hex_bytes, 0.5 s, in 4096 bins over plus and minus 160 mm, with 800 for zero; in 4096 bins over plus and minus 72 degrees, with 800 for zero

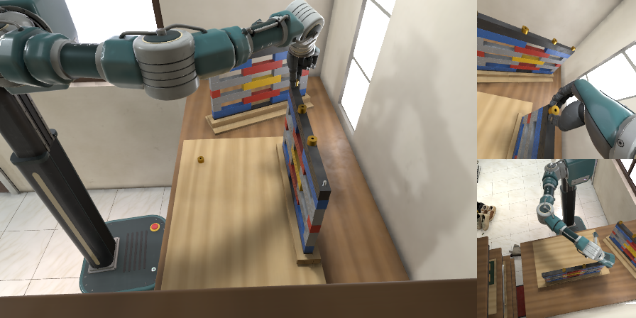R 149 442 775, 0 100 -1, 31 1 95, 15, tips 14 30 125, 24 59 125, 6 61 126, -11 43 56, -22 41 51. Base. Camera 743, -1 70 72, 100 2 0

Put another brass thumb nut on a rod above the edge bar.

80F7F9802807801C7ADCE8027E1808802802805801818805800800800800800800800800800
